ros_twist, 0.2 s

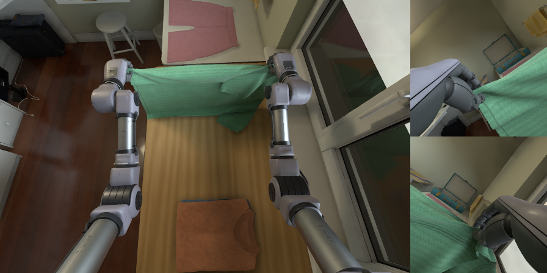R 750 -294 327, 58 1 -81, 81 1 58, 0, tips 16 45 122, 22 60 126, 5 58 126, -11 52 122, -29 52 109. L 741 287 328, 58 1 -81, -81 0 -58, 0, tips 16 -44 122, 22 -60 126, 5 -58 125, -11 -54 122, -29 -54 109. Base. Camera 216 -2 921, 36 -1 -93, -4 -100 0

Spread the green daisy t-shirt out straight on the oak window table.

right_twist: {linear: {x: 0.062, y: -0.002, z: -0.074}, angular: {x: 0.01, y: 0.09, z: -0.04}}
right_gripper: {position: 0.000}
right_thumb: {thumb_x: 0.000, thumb_y: 0.000, thumb_z: 0.000}
right_index: {index_x: 0.000, index_y: 0.000, index_z: 0.000}
right_middle: {middle_x: 0.000, middle_y: 0.000, middle_z: 0.000}
right_ring: {ring_x: 0.000, ring_y: 0.000, ring_z: 0.000}
right_little: {little_x: 0.000, little_y: 0.000, little_z: 0.000}
left_twist: {linear: {x: 0.067, y: 0.002, z: -0.074}, angular: {x: 0.00, y: 0.03, z: 0.04}}
left_gripper: {position: 0.000}
left_thumb: {thumb_x: 0.000, thumb_y: 0.000, thumb_z: 0.000}
left_index: {index_x: 0.000, index_y: 0.000, index_z: 0.000}
left_middle: {middle_x: 0.000, middle_y: 0.000, middle_z: 0.000}
left_ring: {ring_x: 0.000, ring_y: 0.000, ring_z: 0.000}
left_little: {little_x: 0.000, little_y: 0.000, little_z: 0.000}
cmd_vel: {linear: {x: 0.000, y: 0.000}, angular: {z: 0.00}}
